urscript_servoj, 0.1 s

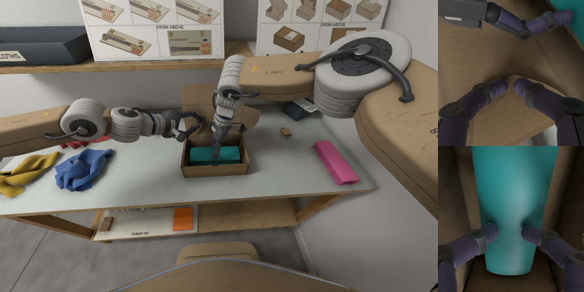R joints 106 -9 -121 59 -55 32 -13, 466 -3 872, 0 21 -98, -100 0 0, 23, tips 0 -21 145, 0 18 144. L joints 85 39 -90 108 -26 -22 95, 522 56 960, 58 -65 -50, -34 37 -87, 5, tips 0 11 146, 0 -11 147. Torso joints 446. Base. Head -3 49. Camera 104 -3 1312, 66 -3 -75, -5 -100 0
servoj([1.8556, -0.1598, -2.1032, 1.0308, -0.9528, 0.5565, -0.2262]) # right
rq_move(209) # right
set_thumb([0.000, -0.021, 0.145]) # right
set_index([0.000, 0.018, 0.144]) # right
servoj([1.4774, 0.6808, -1.5773, 1.8908, -0.4607, -0.3766, 1.6499]) # left
rq_move(246) # left
set_thumb([0.000, 0.011, 0.146]) # left
set_index([0.000, -0.011, 0.147]) # left
set_torso([0.446])
set_base([0.000, 0.000, 0.0000])
set_head([-0.0508, 0.8516])

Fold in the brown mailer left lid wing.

servoj([1.8469, -0.1626, -2.1073, 1.0280, -0.9510, 0.5534, -0.2260]) # right
rq_move(197) # right
set_thumb([0.000, -0.023, 0.146]) # right
set_index([0.000, 0.022, 0.146]) # right
servoj([1.4757, 0.7337, -1.5762, 1.9344, -0.4599, -0.3339, 1.6144]) # left
rq_move(241) # left
set_thumb([0.000, 0.011, 0.145]) # left
set_index([0.000, -0.013, 0.148]) # left
set_base([0.000, 0.000, -0.0001])
